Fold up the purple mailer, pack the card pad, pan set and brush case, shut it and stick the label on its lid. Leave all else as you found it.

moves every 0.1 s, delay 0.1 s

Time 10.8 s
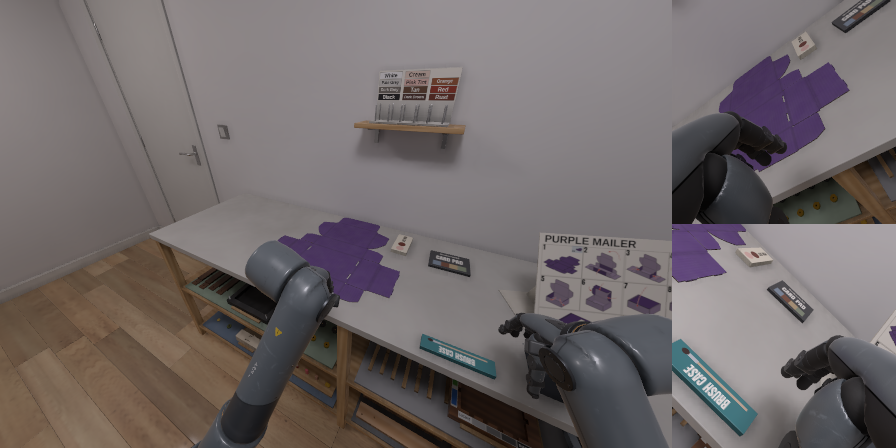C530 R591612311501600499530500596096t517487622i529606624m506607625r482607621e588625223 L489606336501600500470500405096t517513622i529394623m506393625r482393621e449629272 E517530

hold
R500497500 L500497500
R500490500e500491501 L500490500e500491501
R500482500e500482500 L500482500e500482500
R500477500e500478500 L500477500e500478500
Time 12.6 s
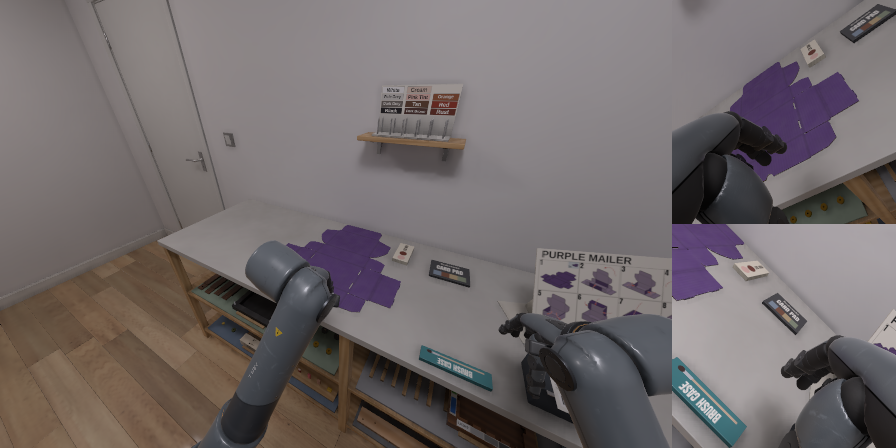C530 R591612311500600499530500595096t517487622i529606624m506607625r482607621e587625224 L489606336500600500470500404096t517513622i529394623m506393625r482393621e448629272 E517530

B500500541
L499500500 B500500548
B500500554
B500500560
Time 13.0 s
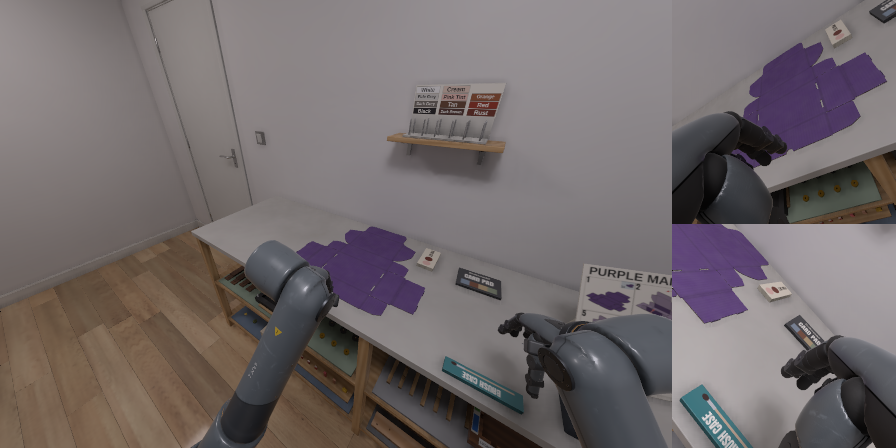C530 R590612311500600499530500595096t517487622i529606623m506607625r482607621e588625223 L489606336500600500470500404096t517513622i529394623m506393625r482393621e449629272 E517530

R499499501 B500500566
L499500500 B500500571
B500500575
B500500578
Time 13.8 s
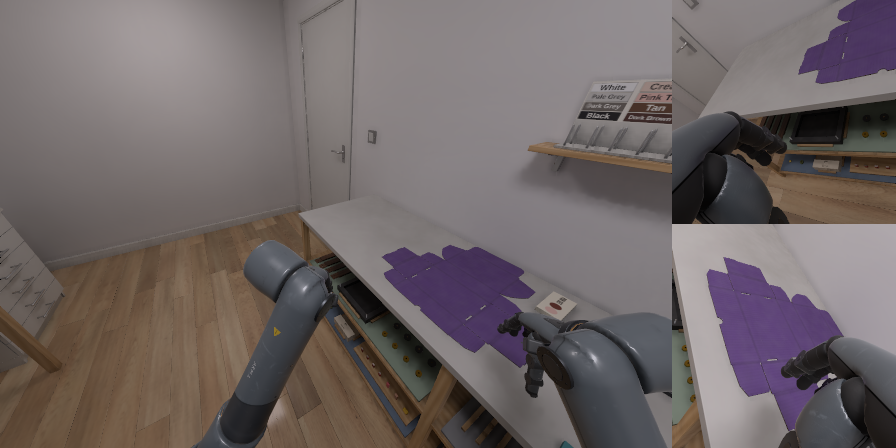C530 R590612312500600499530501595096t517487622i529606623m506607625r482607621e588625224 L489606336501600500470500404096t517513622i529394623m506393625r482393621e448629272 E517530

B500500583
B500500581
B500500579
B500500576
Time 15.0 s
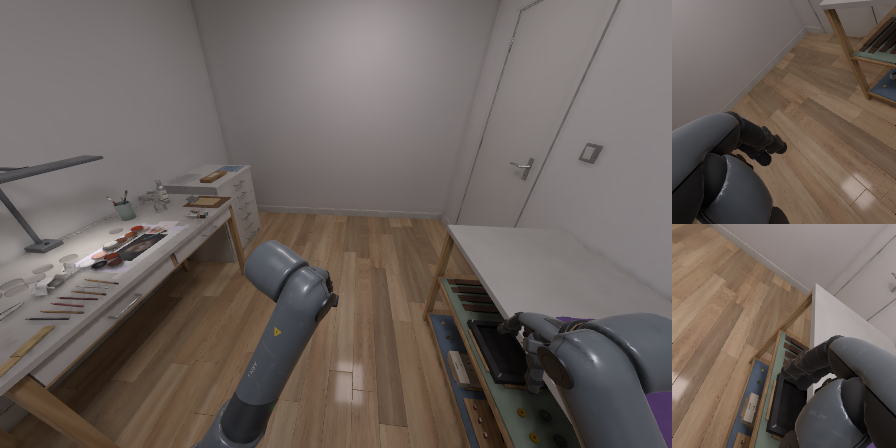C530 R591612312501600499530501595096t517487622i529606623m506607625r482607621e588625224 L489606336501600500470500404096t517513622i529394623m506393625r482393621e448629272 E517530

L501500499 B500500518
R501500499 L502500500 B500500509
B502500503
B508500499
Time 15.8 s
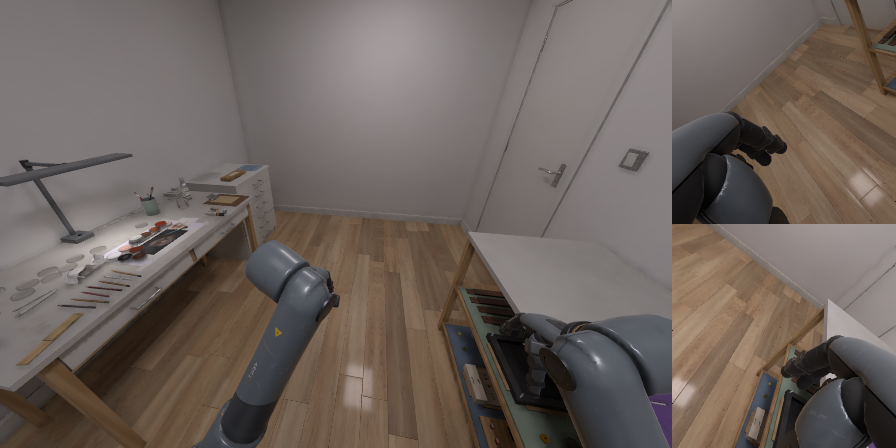C530 R591612312501600500530500595096t517487622i529606623m506607625r482607621e588625224 L490606337501600500470500404096t517513622i529394623m506393625r482393621e449629273 E517530

B551500500
B556500500
B561500500
B565500500
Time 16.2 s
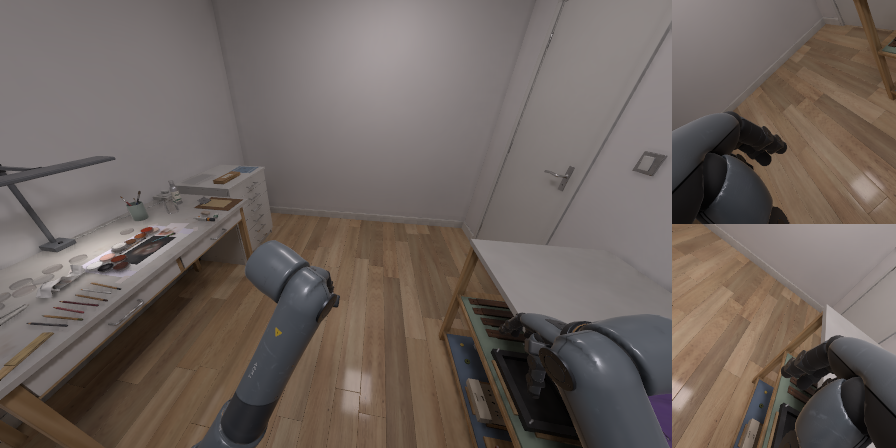C530 R591612311501600500530500595096t517487622i529606624m506607625r482607621e588625223 L489606336501600500470500404096t517513622i529394623m506393625r482393621e449629273 E517530

B568500499
B569500499
B569500499
B567500500
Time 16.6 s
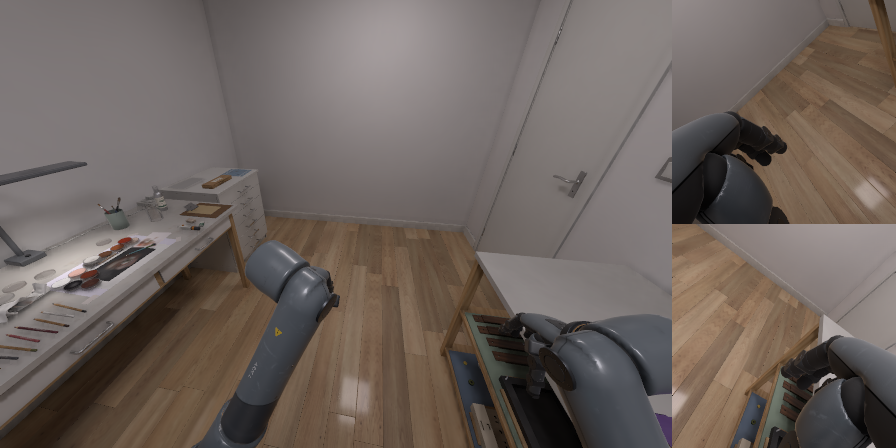C530 R591612311501600499530500595096t517487622i529606623m506607625r482607621e588625223 L489606336501600500470500404096t517513622i529394623m506393625r482393621e449629272 E517530

B564500500
B559500500
B554500500
B547500500
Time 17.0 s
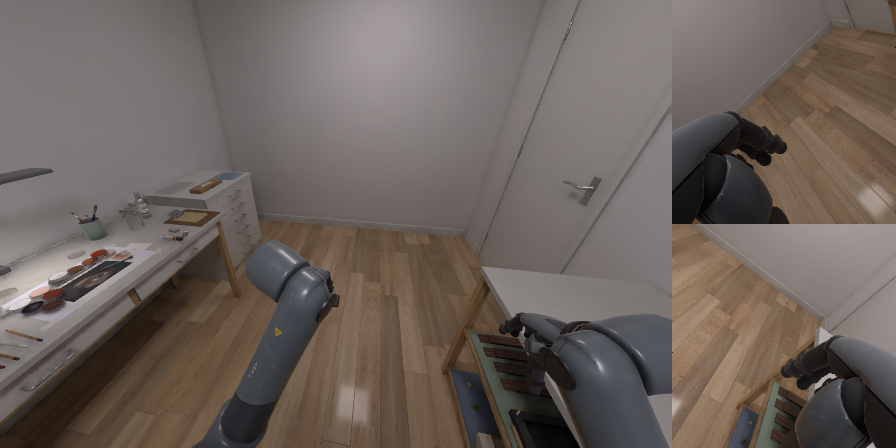C530 R591612311500600499530501595096t517487622i529606623m506607625r482607621e588625223 L489606336500600499470500404096t517513622i529394623m506393625r482393621e449629272 E517530

B540500500
B532500500
B523500500
B513500500
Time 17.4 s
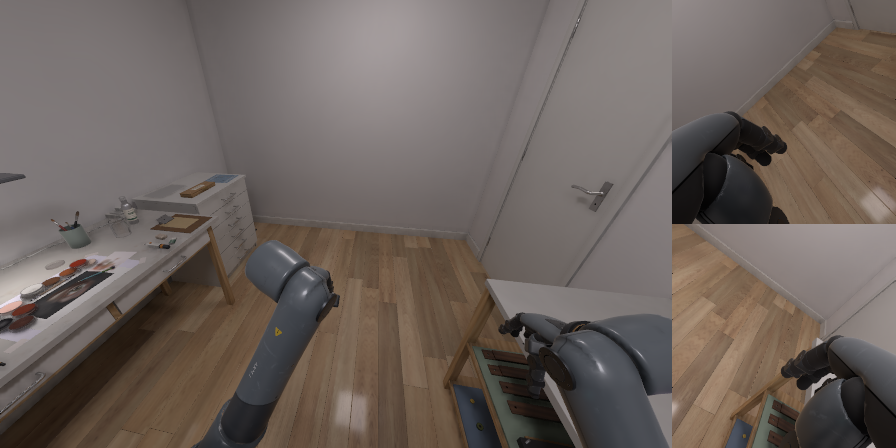C530 R591612311500600499530501595096t517487622i529606623m506607625r482607621e588625223 L489606336500600499470499404096t517513622i529394623m506393625r482393621e449629273 E517530

B505500499
B500500495
B499500488
B500500480
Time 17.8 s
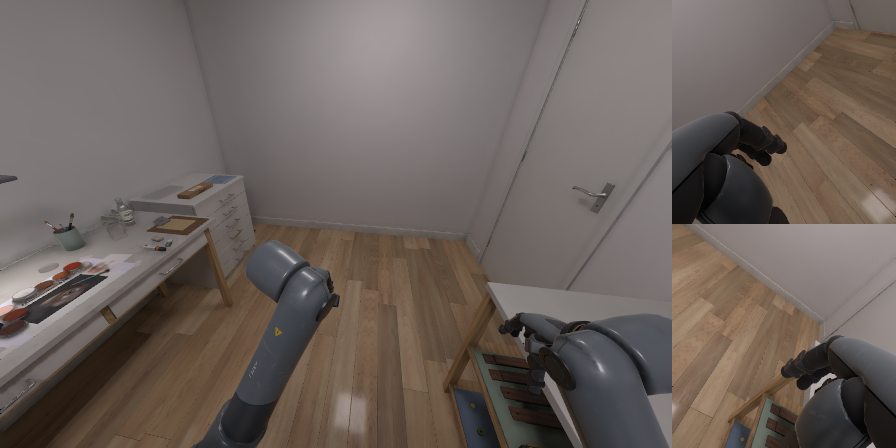C530 R591612311501600499530501595096t517487622i529606623m506607625r482607621e588625223 L489606336501600499470500404096t517513622i529394623m506393625r482393621e449629272 E517530

R501501500 B500500473
L502500501 B500500466
B500500459
B500500453
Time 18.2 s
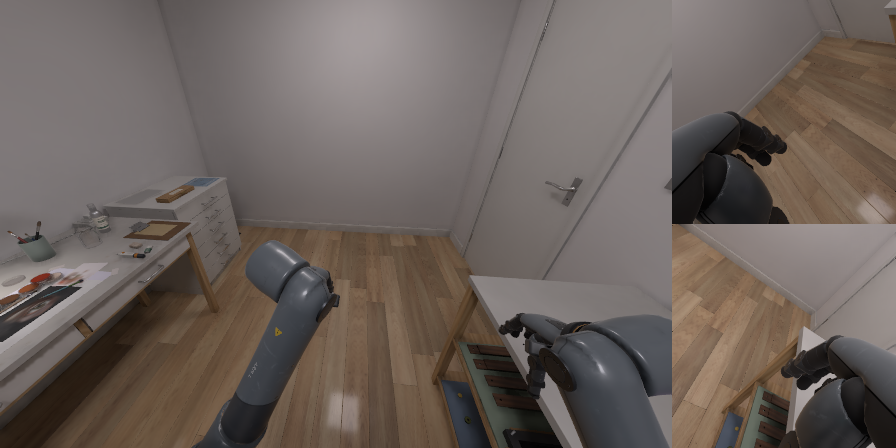C530 R591612311501600499530501595096t517487622i529606623m506607625r482607621e588625221 L490606336501600500470500404096t517513622i529394623m506393625r482393621e450629273 E517530

R501500499 B500500448
B500500442
B500500437
L501500500 B500500432
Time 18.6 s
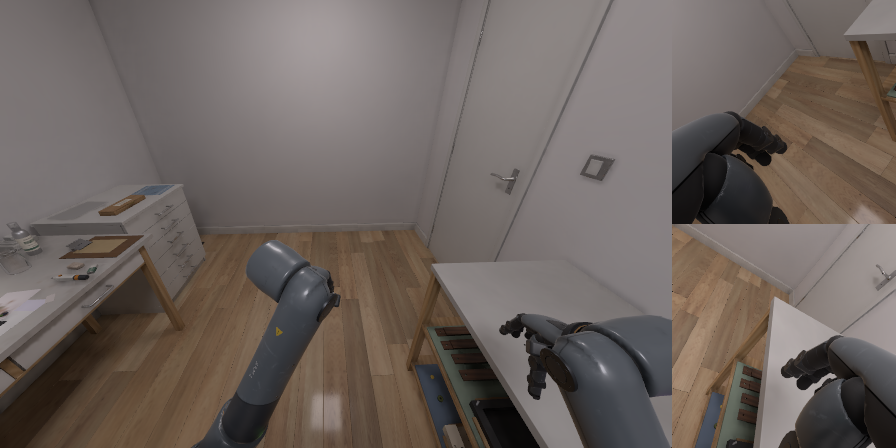C530 R591612311501600499530500595096t517487622i529606623m506607625r482607621e588625223 L490606336501600500470500404096t517513622i529394623m506393625r482393621e449629272 E517530

B500500428
B500500424
B500500421
B500500419
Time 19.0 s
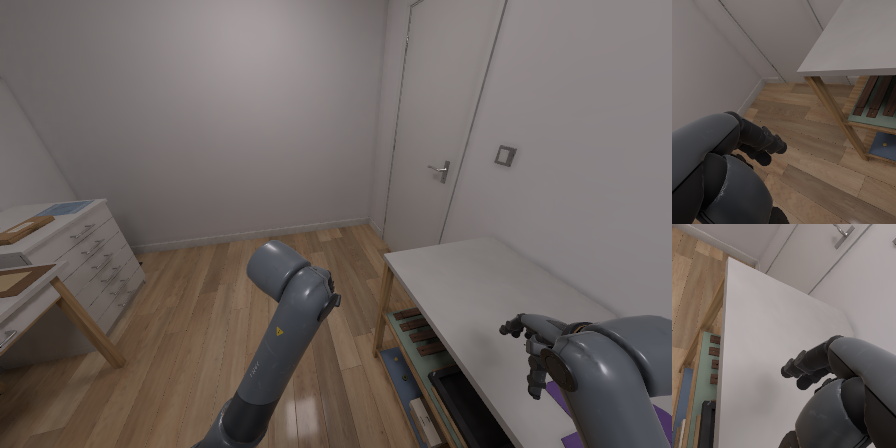C530 R591612311501600499530500595096t517487622i529606623m506607625r482607621e588625223 L490606336501600500470500404096t517513622i529394623m506393625r482393621e449629273 E517530

B500500417
R500499499 B500500415
B500500415
B500500415
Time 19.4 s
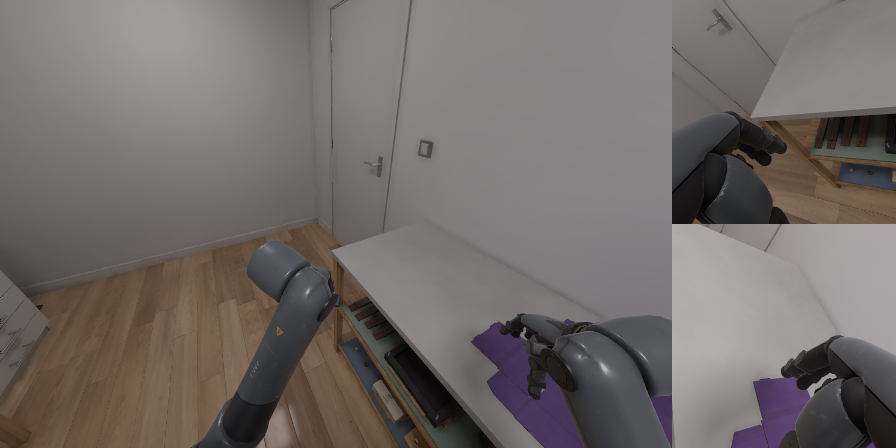C530 R591612311500600499530500595096t517487622i529606623m506607625r482607621e588625220 L490606336501600500470500404096t517513622i529394623m506393625r482393621e451629274 E517530

R500500500 B500500416
B500500417
B500500420
B500500423
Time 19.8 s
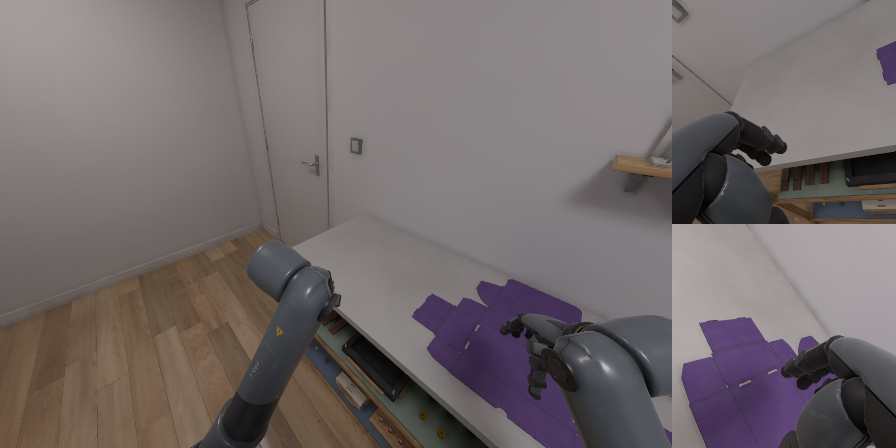C530 R591612311500600499530500595096t517487622i529606623m506607625r482607621e588625223 L490606336500600500470500404096t517513622i529394623m506393625r482393621e449629273 E517530

B500500426
B500500430
B500500434
B500500440
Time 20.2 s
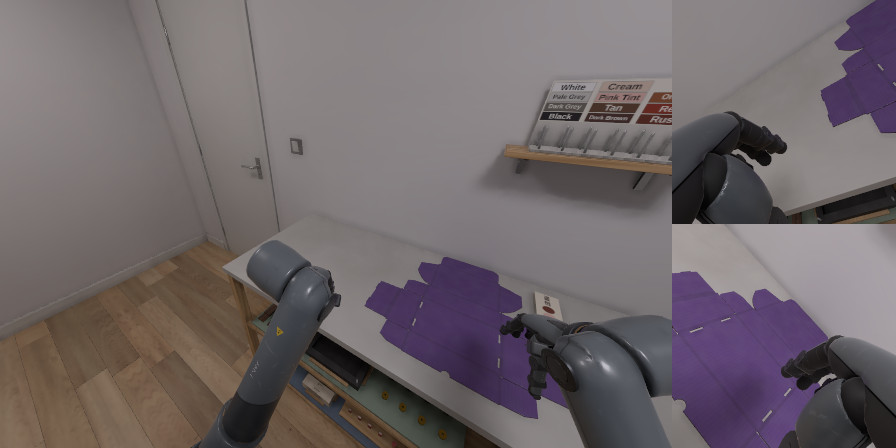C530 R591612311500600499530500595096t517487622i529606623m506607625r482607621e588625221 L490606336500600500470500404096t517513622i529394623m506393625r482393621e450629274 E517530

B500500445
R499500500 B500500451
L499500500 B500500457
B500500464
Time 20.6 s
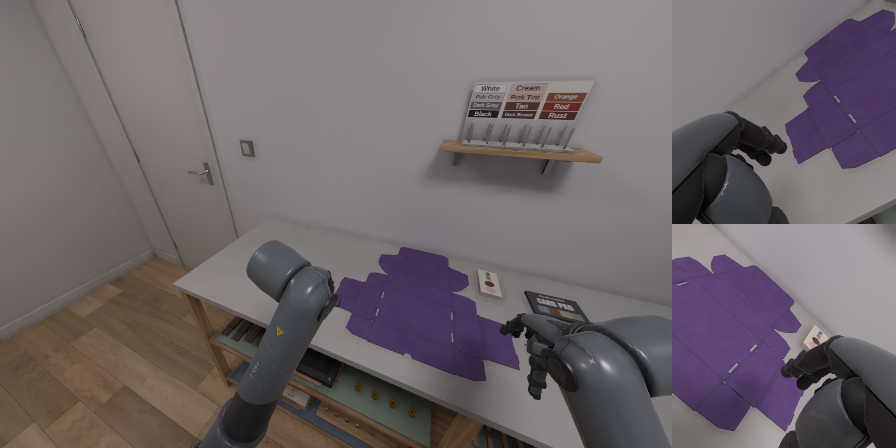C530 R591612311500600499530500595096t517487622i529606623m506607625r482607621e588625221 L490606337500600500470500404096t517513622i529394623m506393625r482393621e450629273 E517530

B500500471
R499500501 L499500500 B500500478
B500500485
R499499501 L498500500 B500500492
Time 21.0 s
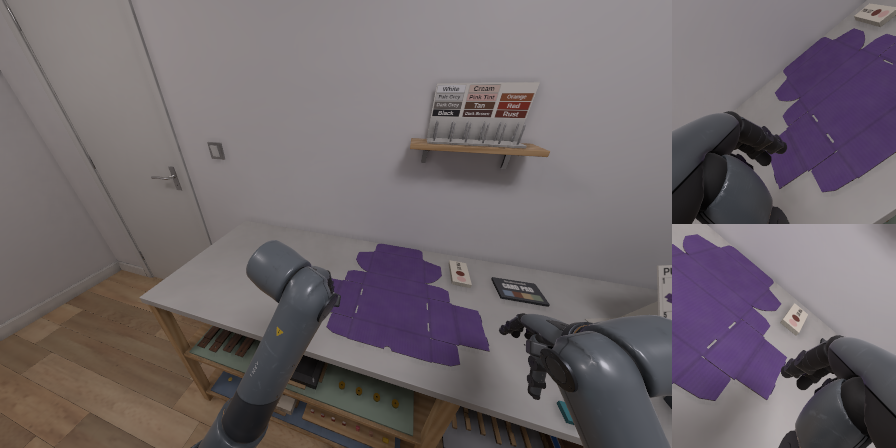C530 R591612311500600499530500595096t517487622i529606623m506607625r482607621e587625223 L490606337500600500470500404096t517513622i529394623m506393625r482393621e449629273 E517530

hold
hold
hold
hold
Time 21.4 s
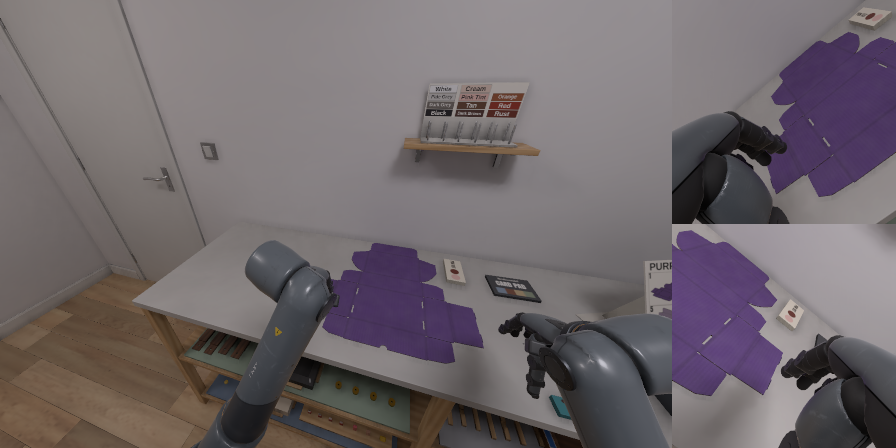C530 R591612311500600499530500595096t517487622i529606623m506607625r482607621e588625223 L489606336501600500470500404096t517513622i529394623m506393625r482393621e449629272 E517530

E498502
E487519
E468548
E449576
E440589
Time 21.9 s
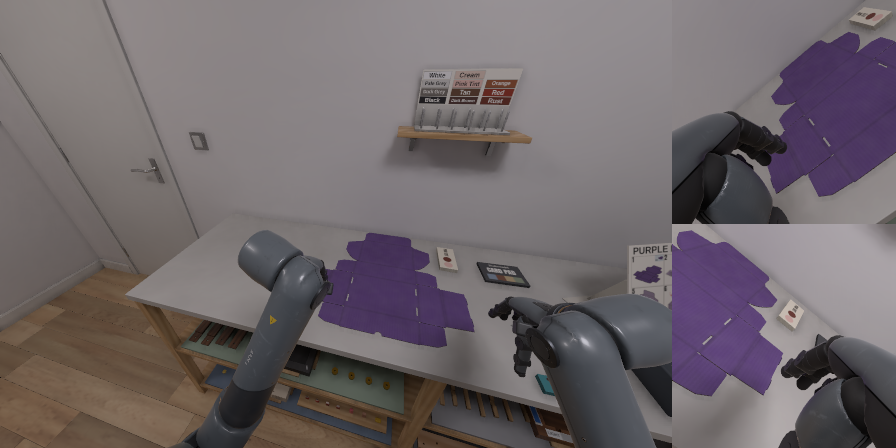C534 R586610316501600499525500597096t517487622i529606623m506607625r482607621e588623228 L484604336501600500475500403096t517513622i529394623m506393625r482393621e446627270 E514534

E447579
E465551
hold
hold
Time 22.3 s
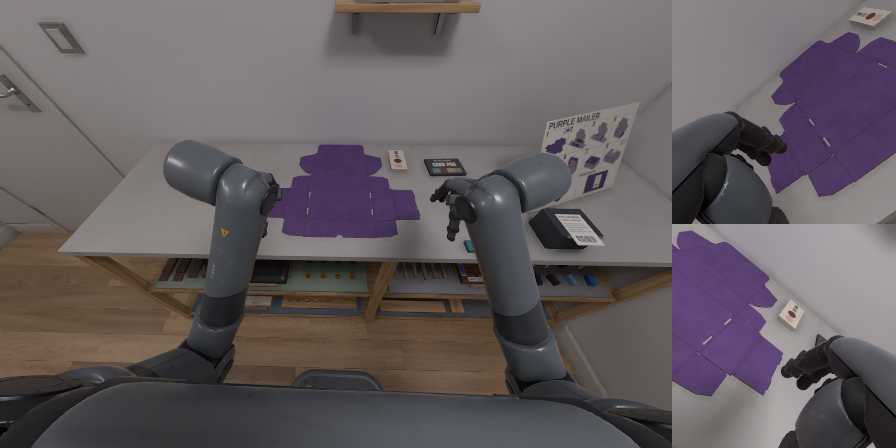C554 R563603338501600500502500600096t517487622i529606623m506607625r482607621e585615252 L459597333501600500499500400096t517513622i529394623m506393625r482393621e438619260 E501554

hold
hold
hold
hold
R498511519499500500500 L496512521499500500500e484496505
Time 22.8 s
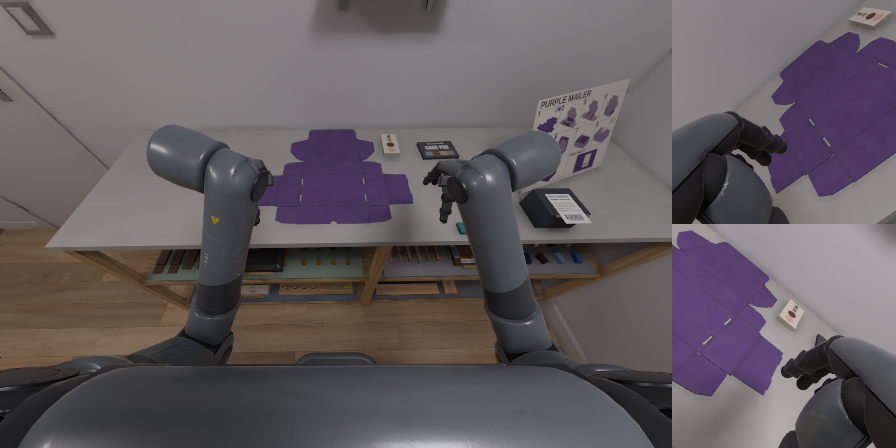C555 R561602339501600500500500600096t517487622i529606623m506607625r482607621e585615254 L457596333501600500500500400096t517513622i529394623m506393625r482393621e437619260 E500555

R496521539498500500500 L491524541498500500500e480494510
R494526550497500500500 L487530551497499500500
R493527551498499500500 L486530551498499500500
R494525548498499500500 L487528549499500500500
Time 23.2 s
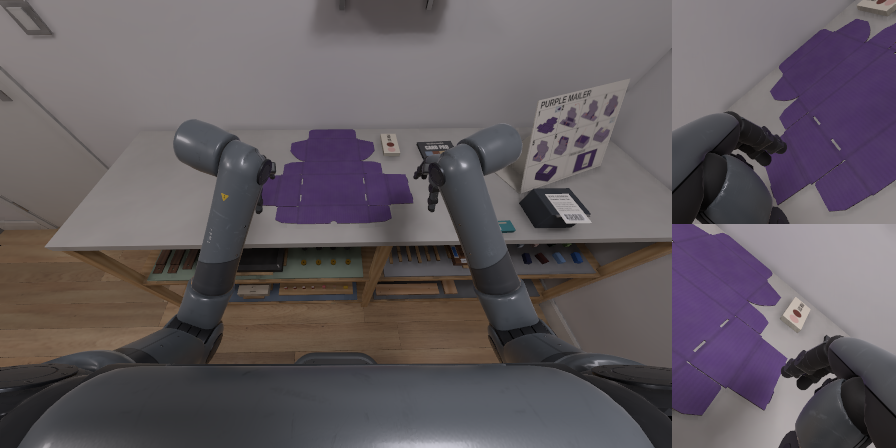C555 R560611355501600496500504600096t517487622i529606623m506607625r482607621e583613261 L454606349500600496500496400096t517513622i529394623m506393625r482393621e432617263 E500555

R494524546 L488527548499500500500
R494523548499500501500 L489527549498499500500
R495522550498500501500 L488526551498499500500
R494518551498499500500 L487523553499499500500
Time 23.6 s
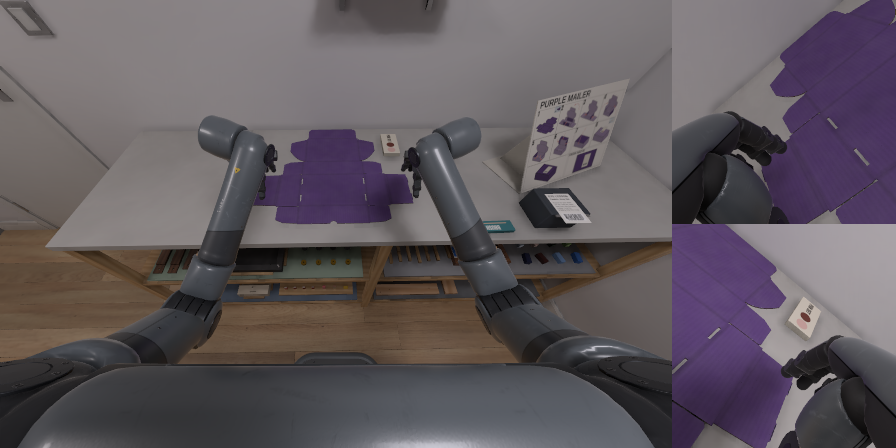C555 R557621376500600492499508600096t517487622i529606623m506607625r482607621e579608274 L449618370500600492501492400096t517513622i529394623m506393625r482393621e431612273 E500555

R494515549499499500500 L487520552499500500500
R494513545499500500500 L487517549499500500500
R495514540 L489518545499499500500
R496523533500500500500 L491527537
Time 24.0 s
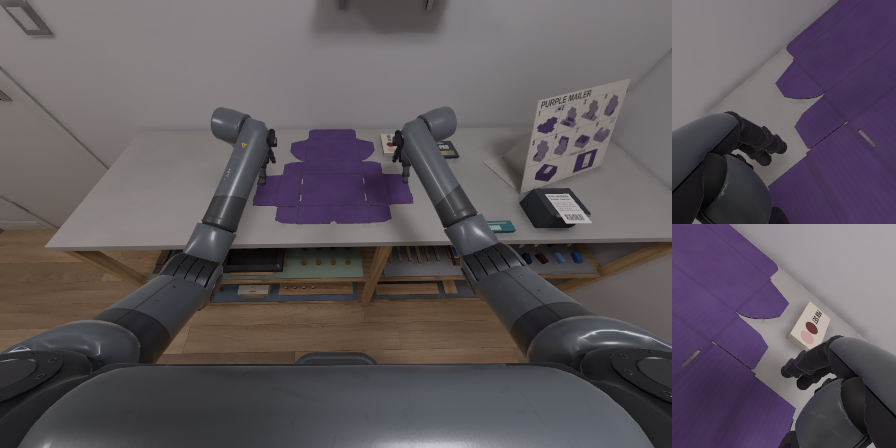C555 R555628395500599488498512599096t517487622i529606623m506607625r482607621e573598289 L443627392500599488501488401096t517513622i529394623m506393625r482393621e432602287 E500555

R497531524 L493534527500500501500
R499522512500500500500 L496524514
R500507504 L499508505501500500500
hold
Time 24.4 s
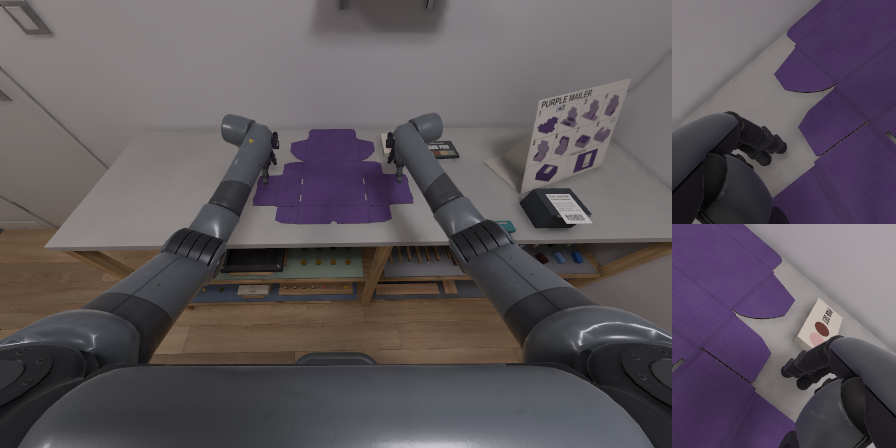C555 R554638404500599487498513599096t517487622i529606623m506607625r482607621e566591297 L441638401500599487502487401096t517513622i529394623m506393625r482393621e434594294 E500555

hold
R499509499 L501509499
R499518500 L502519500
R498521499 L503522500
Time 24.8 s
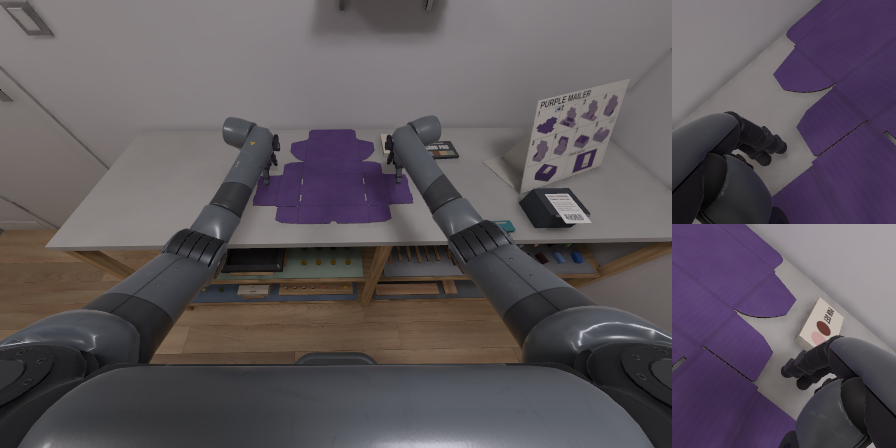C555 R553641404500599487498513599096t517487622i529606623m506607625r482607621e565592297 L441641401500599488502488401096t517513622i529394623m506393625r482393621e435595294 E500555

R499518499 L503518499
R499515498 L502514498
R499511498 L501511499
R499508498 L501507499
